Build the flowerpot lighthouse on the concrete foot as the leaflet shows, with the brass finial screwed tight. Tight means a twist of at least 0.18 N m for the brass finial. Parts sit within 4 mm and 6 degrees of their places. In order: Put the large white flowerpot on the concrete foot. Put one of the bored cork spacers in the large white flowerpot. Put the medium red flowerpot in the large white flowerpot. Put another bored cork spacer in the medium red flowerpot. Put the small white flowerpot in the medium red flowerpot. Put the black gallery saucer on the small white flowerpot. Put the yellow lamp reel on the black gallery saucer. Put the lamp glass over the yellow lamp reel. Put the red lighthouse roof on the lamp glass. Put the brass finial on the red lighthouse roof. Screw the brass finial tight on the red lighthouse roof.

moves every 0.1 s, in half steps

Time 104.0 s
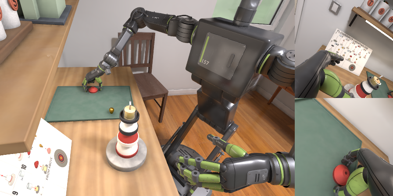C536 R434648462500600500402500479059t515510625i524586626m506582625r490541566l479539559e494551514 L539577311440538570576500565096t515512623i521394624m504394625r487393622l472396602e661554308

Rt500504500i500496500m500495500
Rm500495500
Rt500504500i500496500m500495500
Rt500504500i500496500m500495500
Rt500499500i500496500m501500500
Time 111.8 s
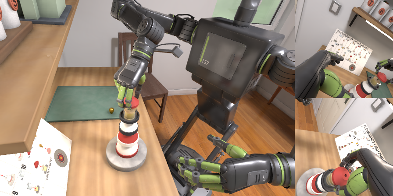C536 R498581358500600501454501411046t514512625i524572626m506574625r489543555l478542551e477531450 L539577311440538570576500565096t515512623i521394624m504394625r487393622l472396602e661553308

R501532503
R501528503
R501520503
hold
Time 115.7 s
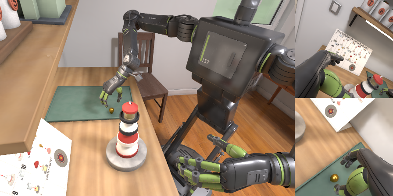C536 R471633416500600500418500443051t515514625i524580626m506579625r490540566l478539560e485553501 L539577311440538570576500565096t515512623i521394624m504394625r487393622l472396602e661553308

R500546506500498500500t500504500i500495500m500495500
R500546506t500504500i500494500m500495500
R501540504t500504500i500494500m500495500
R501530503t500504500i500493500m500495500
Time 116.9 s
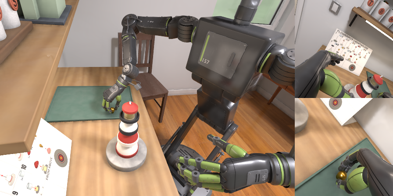C536 R471644417500600500419500442020t515526625i524560626m506563626r490540566l478539560e484558498 L539577311440538570576500565096t515512623i521394624m504394625r487393622l472396602e661553308

Rt500507498i499497499m500498499r500500499l501500499
Rt501511497i499495498m500496498r500500497l501500497
Rt501512497i499494498m500495498
Rt501512497i499493498m500493498r500500497l501500497
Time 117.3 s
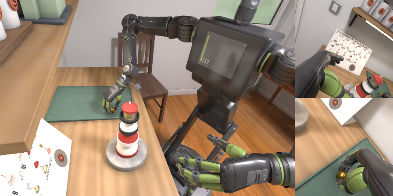C536 R471644417500600500418500442019t515528624i524560625m506563625r490540563l479539557e484558498 L539577311440538570576500565096t515512623i521394624m504394625r487393622l472396602e661553308

R500494500r500500497l501501497
R501470498500498500500r500500497
R503442497500496500500t501512497r500500497l500500498
R506414489500492500500m500494497r500500497l500500498
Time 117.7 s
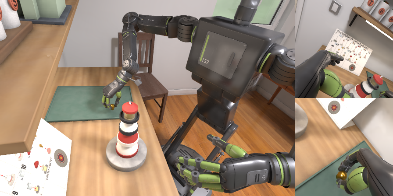C536 R471636416500600500420500440019t515528624i524559625m506563626r490540560l479539554e485555500 L539577311440538570576500565096t515512623i521394624m504394625r487393622l472396602e661553308

R508400482500490500500
R511394474500488500500
R515398467500486500500r500501498l500501499e494464494
R518400460500486500500e487466481
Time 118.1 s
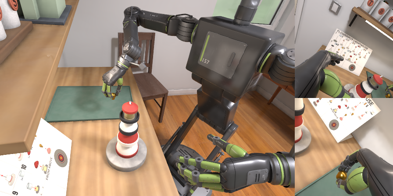C536 R474614410500600500426499433018t515528624i524559625m506563625r490540557l479540552e485548502 L539577311440538570576500565096t515512623i521394624m504394625r487393622l472396602e661553308

R522402455500484500500
R524406449500484500500r499501499l500501499
R525410443500484500500
R529414438500482500500
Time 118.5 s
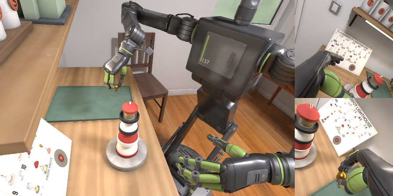C536 R479594398499600500435500424018t515528624i524559625m506563625r490541556l478541551e481542495 L539577311440538570576500565096t515512623i521394624m504394625r487393622l472396602e661553308

R531418434500482500500r500502499
R532422431500484500500
R533428427500486500500e484456423
R537436422498486499500e490454418
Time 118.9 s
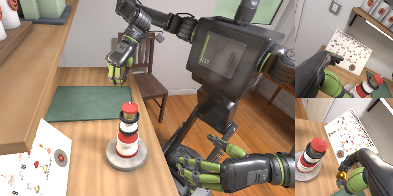C536 R485580385499600500444500417018t515528624i524559625m506563625r490543556l478541551e477533479 L539577311440538570576500565096t515512623i521394624m504394625r487393622l472396602e661553308

R538444418498486499500
R540458414500486500500
R540470412500488500500
R536488425498492499500
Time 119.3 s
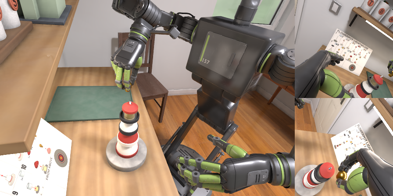C536 R495570364500600501453500411018t515528624i524559625m506563625r490543556l478541551e477526459 L539577311440538570576500565096t515512623i521394624m504394625r487393622l472396602e661553308

R526502448498496499500
R515504475
hold
hold
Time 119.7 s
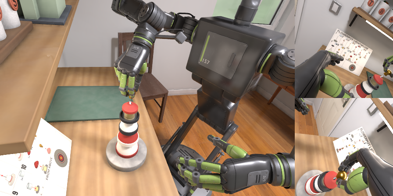C536 R498571358500600500454500411018t515528624i524559625m506563625r490543556l478541551e478526451 L539577311440538570576500565096t515512623i521394624m504394625r487393622l472396602e661553308

hold
hold
hold
R500508500499498502500
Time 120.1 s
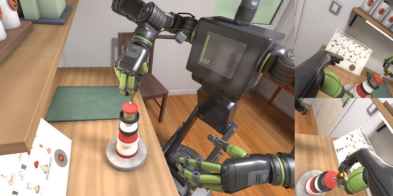C536 R498571358500600500454500411018t515528624i524559625m506563625r490543556l478541551e478526451 L539577311440538570576500565096t515512623i521394624m504394625r487393622l472396602e661553308

R499520502499498504500
R499522504
R499516504
R501514504
